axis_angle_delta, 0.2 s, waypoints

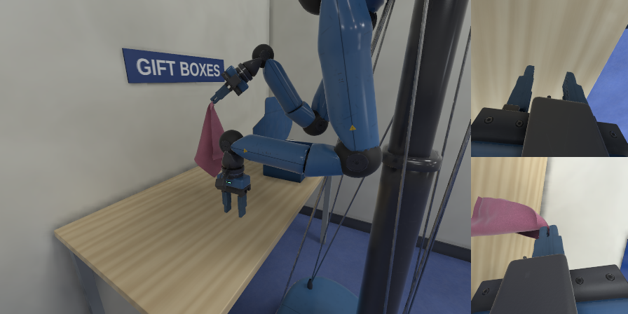R 472 115 427, 64 46 -62, 53 33 79, 2. L 305 248 91, 0 0 -100, -100 -4 0, 45. Base. Camera -65 743 471, 56 -77 -31, -82 -57 -4

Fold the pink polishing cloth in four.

right position: -1.8 1.8 -2.9; rotation: -0.08 0.96 0.28 5.4; gripper: 0.5
left position: 0.0 0.0 0.0; rotation: -0.16 -0.96 0.22 0.1
